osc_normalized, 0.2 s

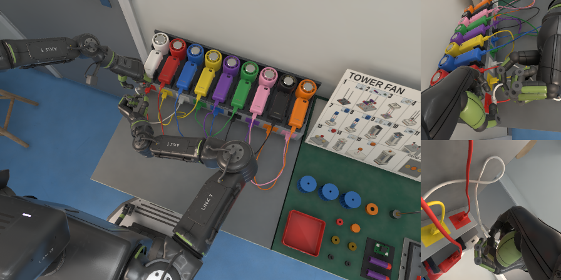R 518 102 110, 99 16 0, -14 89 -44, 0, tips 18 40 106, 19 50 108, 7 45 63, -10 43 56, -22 42 51. L 537 122 96, -8 -5 -100, -40 92 -1, 14, tips 17 -26 107, 17 -67 108, 6 -44 74, -10 -40 66, -22 -39 59. Base. Camera 174 -274 951, 30 10 -95, 34 -94 1

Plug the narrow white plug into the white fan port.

[0.000, 0.000, 0.000, 0.000, 0.000, 0.000, 1.00, 0.000, 0.000, 0.000, 0.000, 0.000, 0.000, 0.000, 0.000, 0.000, 0.000, 0.000, 0.000, 0.000, 0.000, 0.000, -0.007, 0.001, -0.027, 0.011, 0.009, 0.043, 0.76, 0.000, -0.019, -0.006, 0.001, 0.022, -0.006, 0.000, -0.003, -0.006, 0.000, 0.000, -0.008, 0.000, 0.000, 0.000, 0.000, 0.000, 0.000]
